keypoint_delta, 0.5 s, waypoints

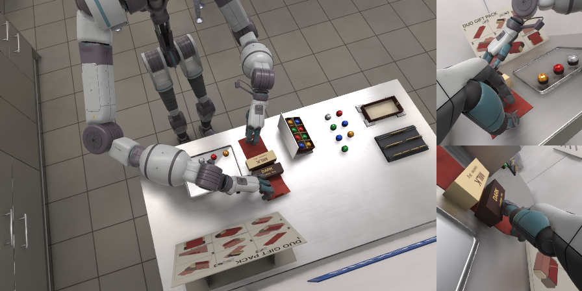R 66 1206 296, 22 92 -31, 97 -18 16, 0, tips 80 121 97, 33 100 129, 7 105 137. L 62 1191 562, -20 92 -33, -6 33 94, 21, tips 23 -37 153, 30 -78 154, 6 -78 154. Camera 1218, -5 91 40, 100 6 0

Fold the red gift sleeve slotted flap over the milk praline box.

R502513501495498495495499496t509489506i500501500m500500500 L499486496501495485500505515t499496499i500499501m500500500
